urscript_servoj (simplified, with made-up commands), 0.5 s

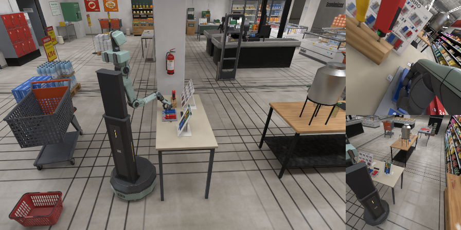R joints 22 6 89 -27 -69 49, 541 -262 900, 0 0 -100, 40 -92 0, 3, tips 22 39 128, 24 71 130, 8 53 81, -13 50 72. Torso joints 823. Base. Camera -1429 -1126 2133, 79 32 -52, 37 -93 0
servoj([0.3785, 0.1064, 1.5521, -0.4702, -1.2060, 0.8480])
rq_move(248)
set_thumb([0.022, 0.039, 0.128])
set_index([0.024, 0.071, 0.130])
set_middle([0.008, 0.053, 0.081])
set_ring([-0.013, 0.050, 0.072])
set_torso([0.823])
set_base([0.000, 0.000, 0.0000])

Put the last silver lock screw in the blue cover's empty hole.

servoj([0.3786, 0.1058, 1.5725, -0.4671, -1.2229, 0.8386])
rq_move(245)
set_index([0.024, 0.072, 0.130])
set_middle([0.008, 0.053, 0.083])
set_ring([-0.013, 0.050, 0.074])
